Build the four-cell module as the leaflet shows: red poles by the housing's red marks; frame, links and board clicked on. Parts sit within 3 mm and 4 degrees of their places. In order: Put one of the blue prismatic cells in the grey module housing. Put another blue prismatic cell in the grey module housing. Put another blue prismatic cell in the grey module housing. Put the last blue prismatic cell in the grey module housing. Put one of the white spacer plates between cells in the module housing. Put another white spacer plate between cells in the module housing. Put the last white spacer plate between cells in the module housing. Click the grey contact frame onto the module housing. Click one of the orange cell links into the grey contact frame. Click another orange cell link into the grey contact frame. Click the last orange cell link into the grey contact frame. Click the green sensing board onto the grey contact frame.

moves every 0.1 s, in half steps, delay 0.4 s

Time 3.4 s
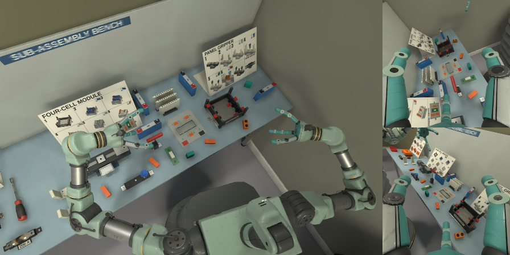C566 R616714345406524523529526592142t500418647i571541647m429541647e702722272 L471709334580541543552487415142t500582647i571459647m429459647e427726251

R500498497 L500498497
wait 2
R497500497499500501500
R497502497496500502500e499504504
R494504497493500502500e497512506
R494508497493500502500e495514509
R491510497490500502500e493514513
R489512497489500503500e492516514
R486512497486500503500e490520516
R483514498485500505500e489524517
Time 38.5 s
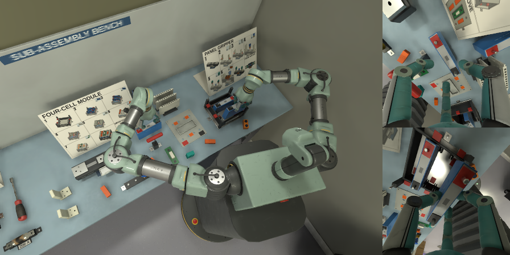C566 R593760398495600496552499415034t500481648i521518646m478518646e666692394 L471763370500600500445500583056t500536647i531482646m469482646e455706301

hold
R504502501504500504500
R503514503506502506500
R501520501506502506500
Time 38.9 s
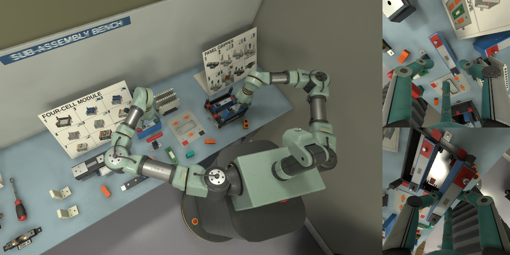C566 R593762398495600496552499415034t500481648i521518646m478518646e666694395 L471764370500600500445500583056t500536647i531482646m469482646e455707301

R503518500
R506512500
R508510500
R508510500
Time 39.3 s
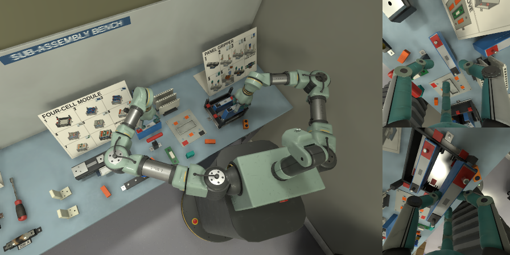C566 R592763398493600498552502414034t500481648i521518646m478518646e666695394 L471763370500600500445500583056t500536647i531482646m469482646e455707301

R506510500
R501512499503500497500
R497514494506500494500
R494522492505500491500
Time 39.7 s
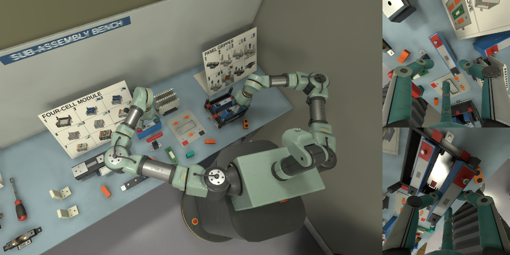C566 R593767399492600499551503414034t500481648i521518646m478518646e667698394 L471763370500600500445500583056t500536647i531482646m469482646e455707301

R493528490505500491500
R494534494
R498536496503500497500
R503532497
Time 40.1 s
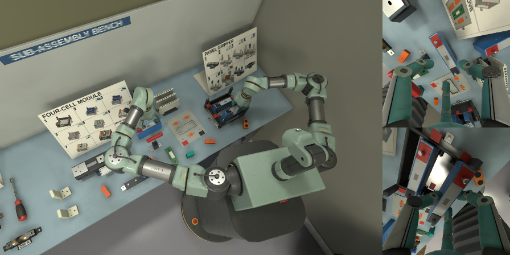C566 R593770399494600500551503414034t500481648i521518646m478518646e666699395 L471763370500600500445500583056t500536647i531482646m469482646e455707301

R503524497
R503512497
hold
hold
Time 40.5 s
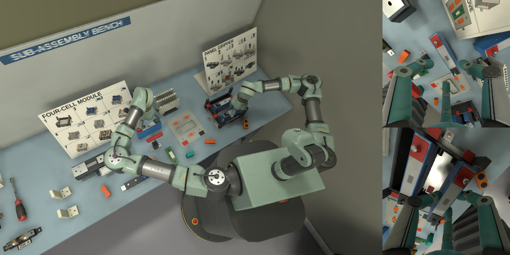C566 R592777398498600502552503414034t500481648i522518646m478518646e662702395 L471763370500600500445500583056t500536647i531482646m469482646e455707301

hold
hold
hold
R504494498
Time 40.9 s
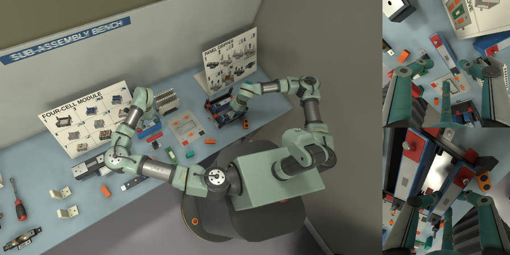C566 R592781398498600503552503414034t500481648i521518646m478518646e662705395 L471763370500600500445500583056t500536647i531482646m469482646e455707301

R503496500
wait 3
R504498498t500503499i501497500m499497500
R504496498t500499500i500500501m500500501
R504490498t500499500i502501500m498501500
R504480498t500498500i503501500m497501500
R503464497507500504500t500497499i504501499m496501499
R503448497516500510500t500489499i509502500m492502500
R503434494532500519500t500484498i514503500m486503500
R504426493544500526500t500487499i510501501m490501501
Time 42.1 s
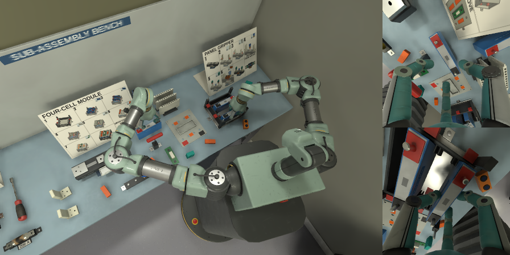C566 R592780398498600503552503414037t500479649i521520646m478520647e662705395 L471763370500600500445500583056t500536647i531482646m469482646e455707301

R505430491546500527500t500494499i504499501m496499500
R504442493536500523500i498497500m502497500
R504464496520500514500i496496500m504496500
hold
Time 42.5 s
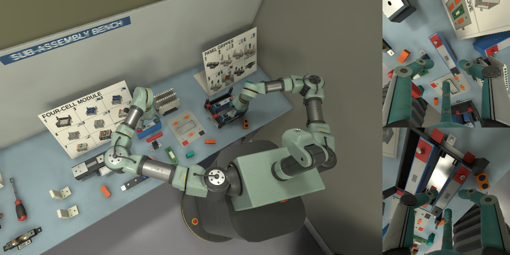C566 R592773399493599511551513415053t500470648i529521646m470521646e665700395 L471763370500600500445500583056t500536647i531482646m469482646e455707301

hold
hold
hold
R503496497 L503516497t500504500i504498500m496498500
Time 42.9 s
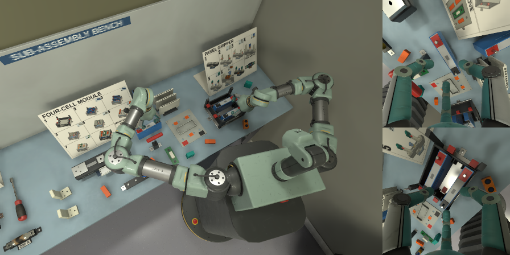C566 R592763398480592533548539421059t500464647i533520646m467520647e671696393 L471763370500600500445500583056t500536647i531482646m469482646e455707301

L503538497t500508500i507496500m493496500
L501558499t500507500
L500564500
L500562500
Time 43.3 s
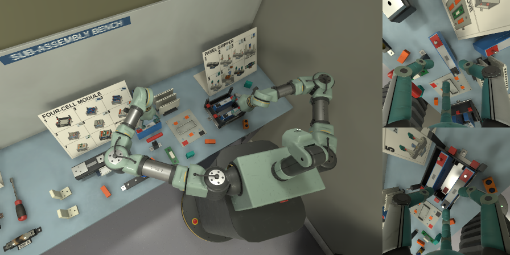C566 R592762398479592534547539421056t500464647i531518646m469518647e672696393 L471763370500600500445500583056t500536647i531482646m469482646e455707301

L501556499
L503546497
L503536497
L503520497
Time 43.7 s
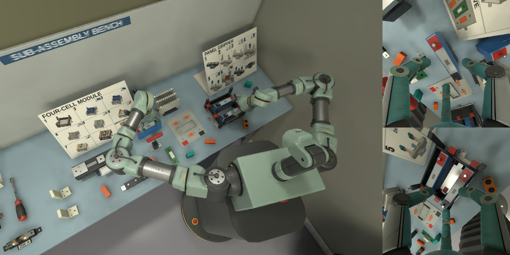C566 R592762398479592534547539421056t500464647i531518646m469518647e672696393 L471772370500600500445500583070t500543647i538478646m463479646e455710301

hold
hold
hold
Lt500489500i491505500m508505500
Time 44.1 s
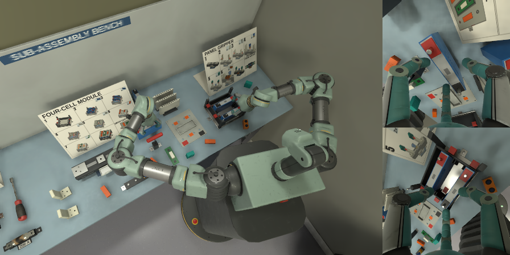C566 R592762398479592533547539421056t500464647i531518646m469518647e672696393 L470781370500600500445500583071t500544647i538478646m462478646e456714301

Lt500486503i488507501m511507501
Lt500486503i488507501m511506501
Lt500485501i490505500m510505500
Lt500482498i488507499m512507499
Li487508497m512508498
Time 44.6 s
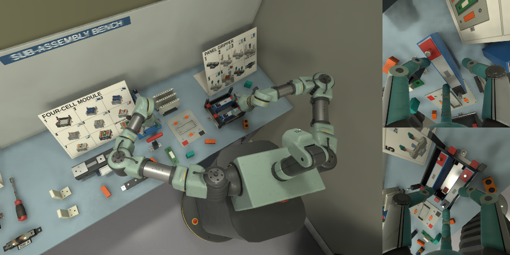C566 R592762398479592533547539421056t500464647i531518646m469518647e672696393 L470782370500600500445500583069t500542647i537479646m463479646e456715301

Lt500483495i487510496m512509497
Lt500476491i489512495m511512496
Lt500473488i493514494m508514495
Lt500471485i497516494m504516494
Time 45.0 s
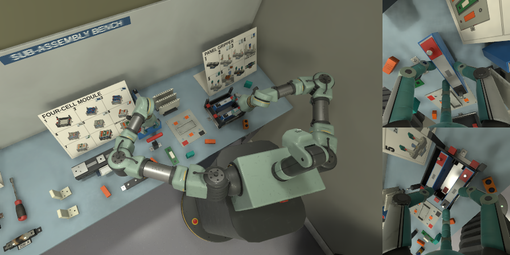C566 R592762398479592533547539421056t500464647i531518646m469518647e672696393 L471782370500600500445500583039t500524649i524484647m475484647e456715301

Lt500470483i501516495m500517495
Li502515495m497515495
hold
L504492498
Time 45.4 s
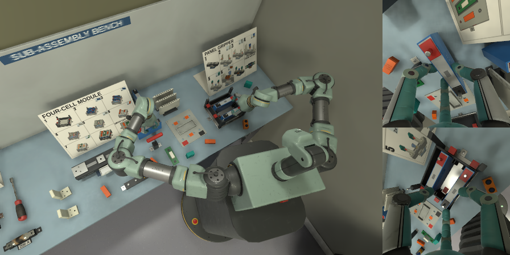C566 R592762398479592533547539421056t500464647i531518646m469518647e672696393 L470782370500600501445500583032t500520649i520484647m480483647e456715301

L504478498
L510460501
L531430513500492500500
L560410530499482501500
L593402545499470501500
L609414554499462501500
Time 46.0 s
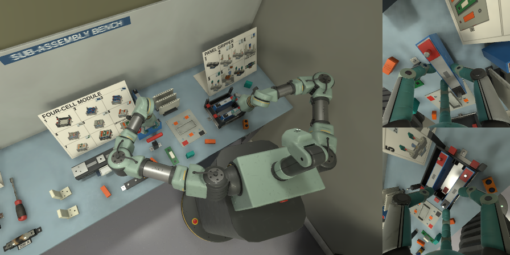C566 R592762398479592533547539421056t500464647i531518646m469518647e672696393 L470782370500600500445500583033t500519649i520482645m479482646e456715301

L604438550500466500500
L583462541500474500500
L551480522
L524488509
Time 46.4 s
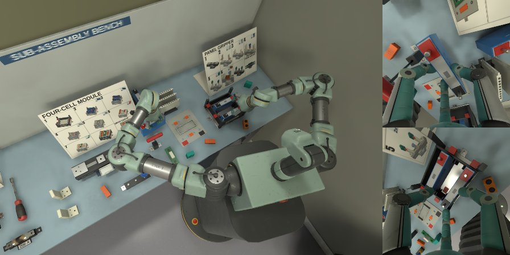C566 R592762398479592534547539421056t500464647i531518646m469518647e672696393 L478771374500600500438500578033t500519649i520482645m479483645e457711307

hold
hold
hold
B500500499
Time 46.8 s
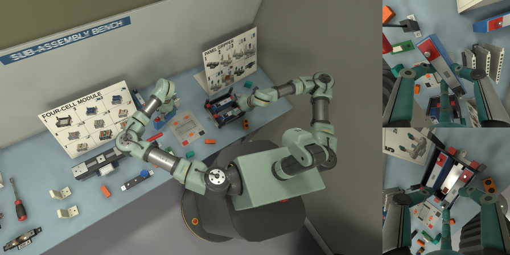C566 R592762399479592533547539421056t500464647i531518646m469518647e672696393 L493763382500600499426500567033t500519649i520482645m479483645e462711319

B498502490
B495506474
B491511457
B489514444
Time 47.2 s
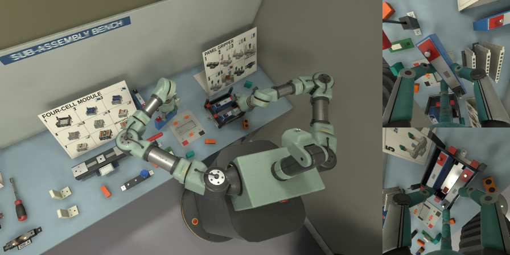C566 R592762398479592534547539421056t500464647i531518646m469518647e672696393 L494763382500600499425500566033t500519649i520482645m479483645e462711320

B488516437
L501492496 B488516437
B489514443
B491510455
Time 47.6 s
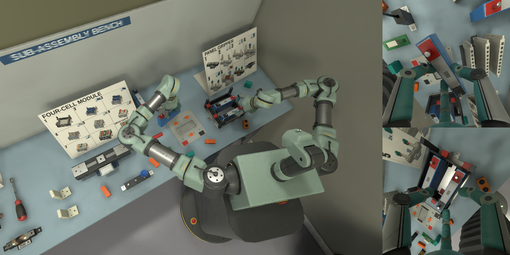C566 R598762397482592535542539418056t500464647i531518646m469518647e677696386 L499763388500600499430500571033t500519649i520482645m479483645e463711327

B494506473
hold
hold
hold
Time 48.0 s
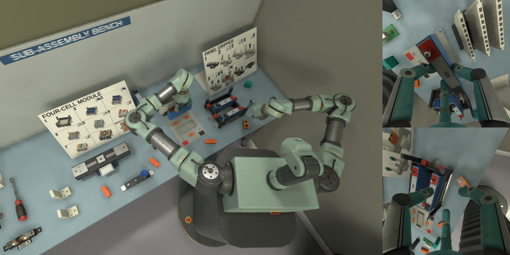C566 R613762388488592538527540412056t500464647i531518646m469518647e689696364 L514763397500600500444500583033t500519649i520482645m479483645e468711344

hold
hold
L504464496
L513436501
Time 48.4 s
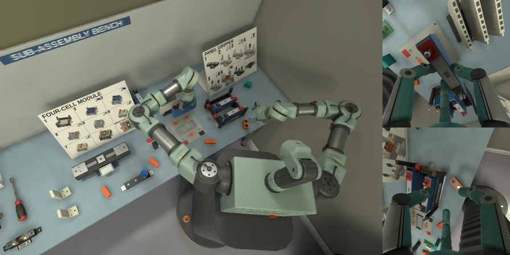C566 R617762386490592538522539411056t500464647i531518646m469518647e692696357 L519763399499600500448500585033t500519649i520482645m479483645e470711349

L540408513501500499500
L571398527
L601402539501500499500
L620414545503500497500
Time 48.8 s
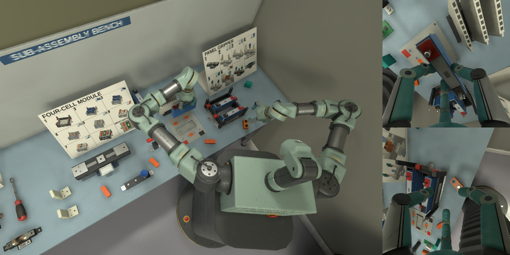C566 R617762386490592538522539411056t500464647i531518646m469518647e692696357 L519763399500600499448500585033t500519649i520482645m479483645e470710348

L628430548504500496500
L633444549504500496500
L636458552504500496500
L637474554504500496500
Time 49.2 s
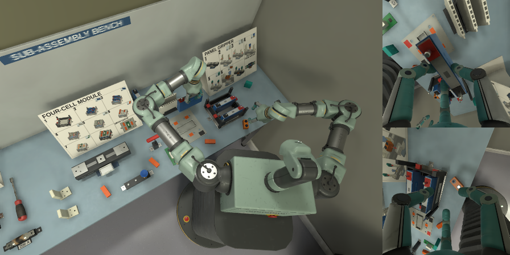C566 R617762386490592538522539411056t500464647i531518646m469518647e692696357 L528748403500600500448500585033t500519649i520482645m479483645e477702356

L636496552504500496500
L628520548504500496500
L597556535e598546525
L560588521503500497500
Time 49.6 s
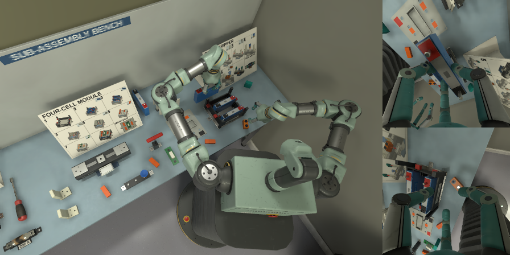C566 R617762386490592538522539411056t500464647i531518646m469518647e692696357 L550739412503600502448500585033t500519649i520482645m479483645e496696368

L524602507
L504594501
L497566497
L497540497501500499500
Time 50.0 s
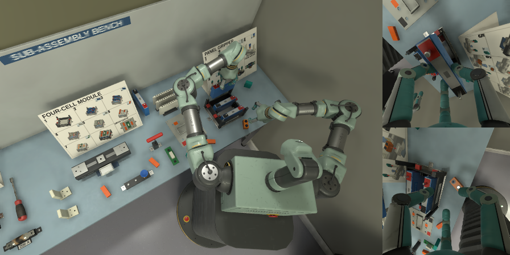C566 R617762386490592538522539411056t500464647i531518646m469518647e692696357 L573742421505600503448500585033t500519649i520482645m479483645e516698375

L498514496
L500502494
hold
R500498497
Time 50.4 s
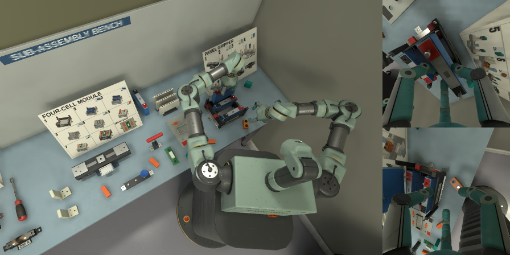C566 R617762386490592538522539411056t500464647i531518646m469518647e692696357 L576759423505600503448500585033t500519649i520482645m479483645e519710375

hold
hold
hold
hold
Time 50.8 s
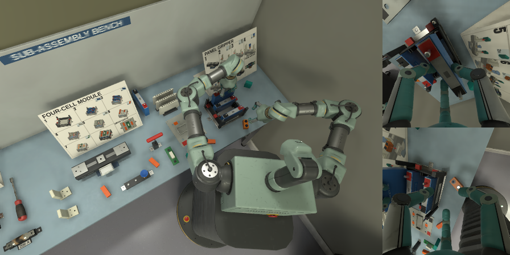C566 R617762386490592538522539411056t500464647i531518646m469518647e692696357 L576762423506600504448500585033t500519649i520482645m479483645e519712375

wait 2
L497500497506500503500
L496510499510500504500
L497516497510500504500e500512497
L497516497507500501500e499504499
L497512494
L494510494
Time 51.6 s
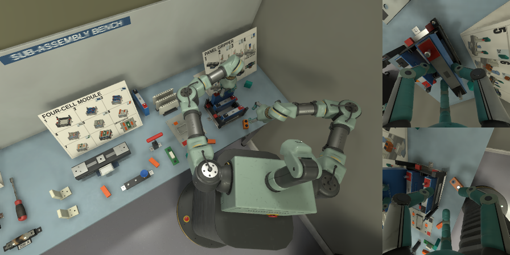C566 R617762386490592538522539411056t500464647i531518646m469518647e692696357 L576763423505600505448498585033t500519649i520482645m479483645e519712375

L496510493500500500500
L497510494499500501500
L501514499497500506500
L506518500496500507500
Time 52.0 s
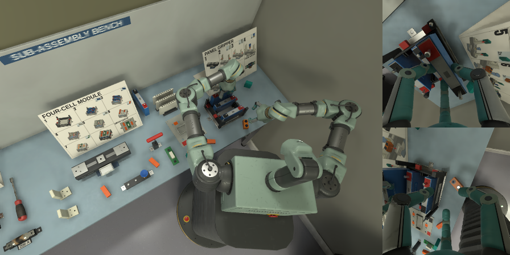C566 R617762386490592538522539411056t500464647i531518646m469518647e692696357 L575767423504600509448494585033t500519649i520482645m479483645e517714374

L509524503495500509500
L507528501496500507500
L506528500497500506500
L503524497
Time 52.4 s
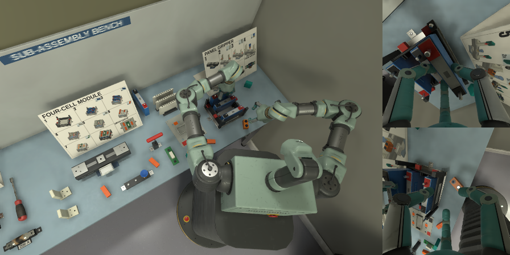C566 R617762386490592538522539411056t500464647i531518646m469518647e692696357 L575770423502600508448495585033t500519649i520482645m479483645e518715374

L500512497
hold
L498494496
hold
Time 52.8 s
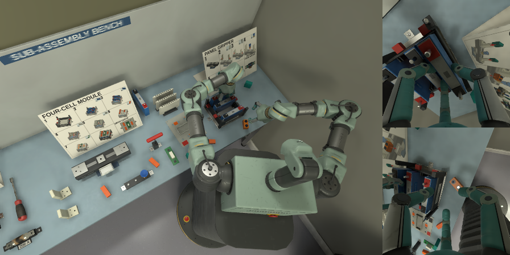C566 R617762386490592538522539411056t500464647i531518646m469518647e692696357 L576776424498600505448495585033t500519649i520482645m479483645e523717375

hold
L500494497t500496498i502503501m499503501
L500488497t500499499i501501500m500501500
L500472497t500501500i501500500m499500500
L498454496500502500500t500501499i501499499m498499499
L489440495503504500500t500510499i506497500m493497500
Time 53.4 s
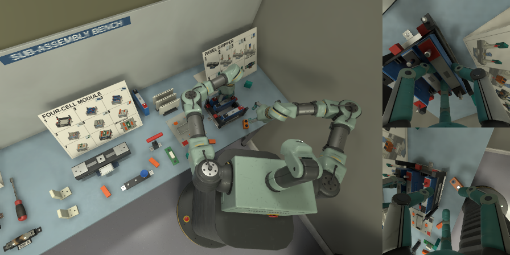C566 R617762386490592538522539411056t500464647i531518646m469518647e692696357 L576778424498600505448495585033t500519649i520482645m479483645e523718374

L473428494506508500500t500519499i515494501m485494501
L432428490520518497500t500522499i519493501m481493501
L391438484534530496500t500515499i514496501m487495501
L358452480550540500500i506499500m494499500
